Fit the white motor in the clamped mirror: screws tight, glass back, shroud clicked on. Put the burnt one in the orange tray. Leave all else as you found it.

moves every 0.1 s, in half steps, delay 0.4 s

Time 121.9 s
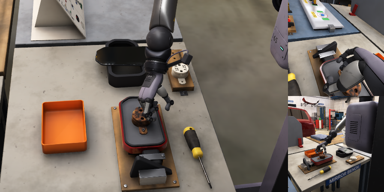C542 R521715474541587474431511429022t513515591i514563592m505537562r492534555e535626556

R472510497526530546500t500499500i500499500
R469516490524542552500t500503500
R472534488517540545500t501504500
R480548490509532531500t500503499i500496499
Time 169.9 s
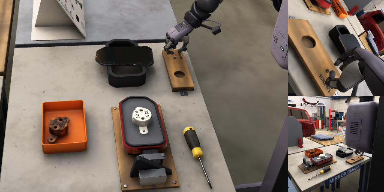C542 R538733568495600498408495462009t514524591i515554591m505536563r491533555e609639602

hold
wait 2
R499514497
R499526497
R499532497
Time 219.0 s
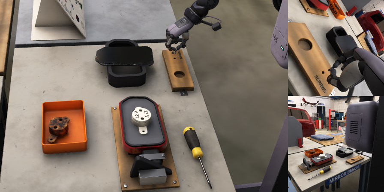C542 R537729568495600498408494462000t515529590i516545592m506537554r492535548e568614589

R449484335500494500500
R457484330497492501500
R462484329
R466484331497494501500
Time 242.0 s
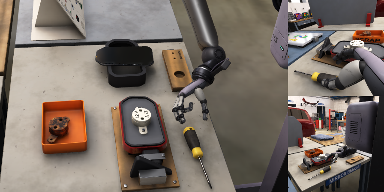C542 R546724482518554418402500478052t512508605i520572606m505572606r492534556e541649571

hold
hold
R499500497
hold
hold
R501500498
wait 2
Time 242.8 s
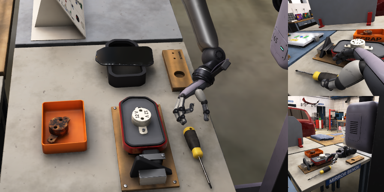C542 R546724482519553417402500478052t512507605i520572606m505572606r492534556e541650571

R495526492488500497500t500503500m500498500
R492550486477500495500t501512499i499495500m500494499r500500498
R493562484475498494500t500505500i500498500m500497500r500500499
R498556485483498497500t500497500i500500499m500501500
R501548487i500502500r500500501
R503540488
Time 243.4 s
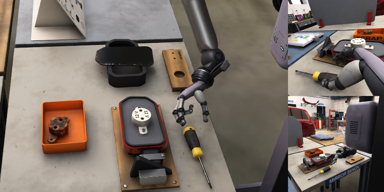C542 R546726481519550416402500478050t513508605i520571606m505571606r492534556e541651570

R502526492t500498500
R500514496
hold
Rt500504500i500497500m500496500
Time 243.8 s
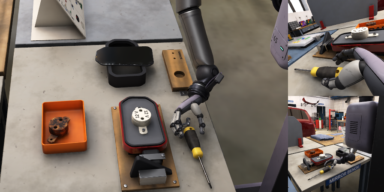C542 R545735479521542411403500477049t513509605i520570605m505570605r492534555e541661566

Rt500505500i500496500m500495500
Ri500496500m500495500
Rt500504500i500495500m500495500
Rt500504500i500495500m500495500
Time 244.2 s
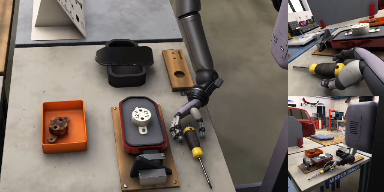C542 R545738478521542411403500477050t513508605i520571606m505570605r492534555e541664564

Rt500504500i500494500m500495500
Rt500504500i500494500m500495500
Rt500504500i500494500m500495500
Rt500505500i500494500m500495500
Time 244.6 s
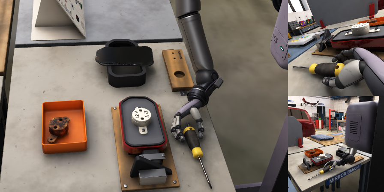C542 R545738478521542412403500477039t513513605i520565606m505564605r492534555e541664564

Rt500500499i500493500m500500499
Rt500507499i500496499m500497499
Rt501518496i499492497m500492497r500500498
Rt502528492i499489496m500488496
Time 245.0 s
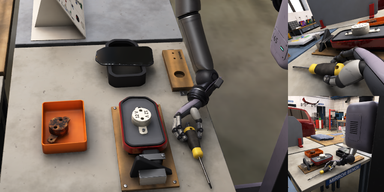C542 R545738478521542412403500477030t513516605i520558606m505559606r492534555e541664564

Rt502522494i499490497m500491497r500500497
Ri498489497m500490496
Rt502522494m500489496r500500498
Rr500500498
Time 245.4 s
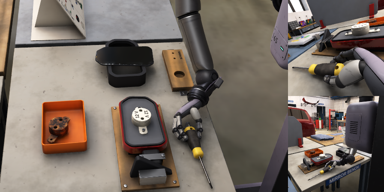C542 R545738478521542412403500477027t513517605i520556606m505557605r492534555e541664564

Rt502523493i499488496r500500498
Rt503523493r500500498
Rt503524493m499488496r500500498
Ri498487496r500501498
R499478497t503525492m499488495r500501498
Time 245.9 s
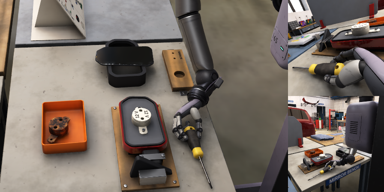C542 R545738478521542412403500477026t513518605i520557606m505557605r492534551e541664564

R498442496502500501500t503526492m500488495
R490408496507498504500r500501499
R482388498509496508500t503527491i498486496
R468380502514492511500t503529490i498485495m500487495r500501499
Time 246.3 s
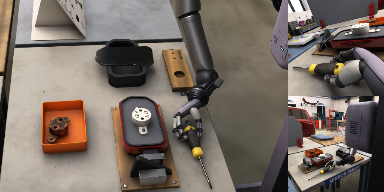C542 R545738478521542412403500477026t513518605i520556605m505557605r492534549e541664564

R455376505523488516500
R438372509531484522500m499487495
R427366512542480528500
R419364509550476533500
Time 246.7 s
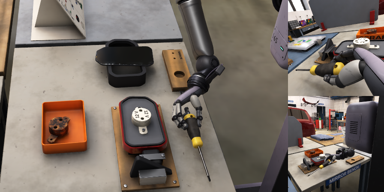C542 R543724478521546413403498476026t513518605i520556605m505556605r492536547e540654568

R418366504556474539500
R422376497559474541500
R432390489561474542500
R444408480563474543500
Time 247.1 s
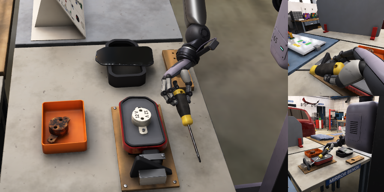C542 R532703480521564426406492466025t513518605i521556605m505556605r492536547e543630573

R457426471563472543500
R467446466563472543500
R477464460563472543500
R483482459563472543500
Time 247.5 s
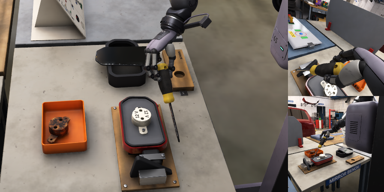C542 R520685481514589456416487448025t513518605i521556605m505556605r492536547e553597560

R490496456563472543500
R494504464551476536500
R498506477533486523500
hold
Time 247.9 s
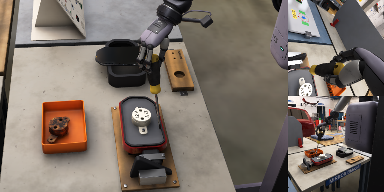C542 R513676477494600492429490431025t513518605i521556605m505556605r492536547e565581535

hold
hold
hold
hold
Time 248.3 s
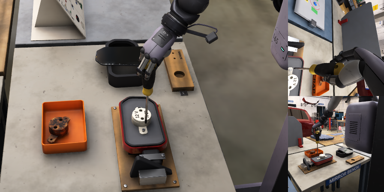C542 R511677472476595517439499421025t513518605i521556605m505556605r492536547e577579510

hold
Re490498513
hold
Re486498519
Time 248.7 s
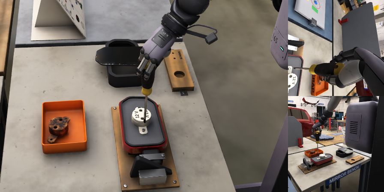C542 R511677473475595518439499421025t513518605i521556605m505556605r492536547e578580508

hold
Re488498519
hold
Re486498519
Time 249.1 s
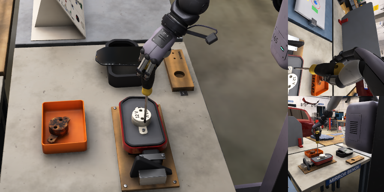C542 R511677473475595518439499421025t513518605i521556605m505557605r492536547e577579510

hold
Re483500525
Re482502526
Re476502535
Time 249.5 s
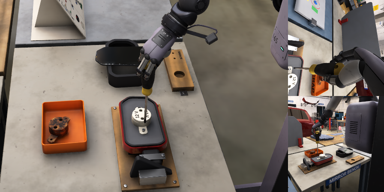C542 R511677473475595518439499421025t513518605i521556605m505557605r492536547e576579512

Re470504540
Re460508553
Re452514562
R502506497503500499500
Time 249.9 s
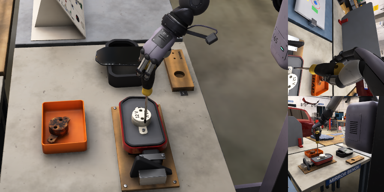C542 R511677473475595518439499421025t513518605i521556605m505557605r492536547e573579516

R503514495506498501500e469516516
R501518494
R500520496
R498520499
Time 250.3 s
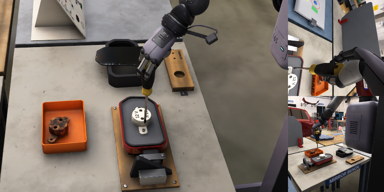C542 R511677473475595518439499421025t513518605i521556605m505557605r492536547e567580524

R499522502t504529490i497484495m500487495
hold
hold
hold
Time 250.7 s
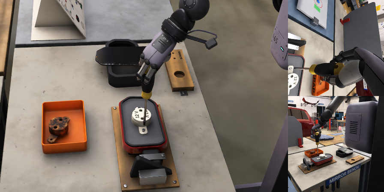C542 R511680472475595520439500420025t513518605i521556605m505557605r492536547e562583526

hold
hold
hold
R503512499500502500500
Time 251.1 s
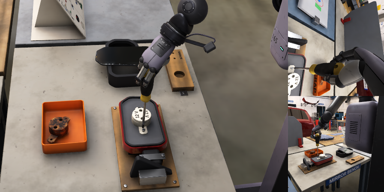C542 R511682472474595520439500420026t514518605i520556606m505556605r492536547e559585527

R501522498501510498500
R499522497501552498500
R493510496501598498500e517506407
R495508497503634499500e515518392
R495508497501648498500
R497508501501654498500e470556423
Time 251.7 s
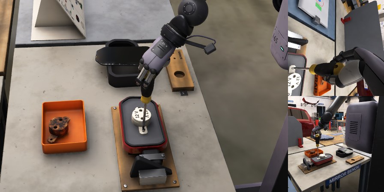C542 R511684472475595520438501421026t514518605i520556606m505556605r492536547e558586527

R498508503501654498500e444574447
R501508506501654498500e435586460
R500506507501654498500e432594472
R502506508501656498500
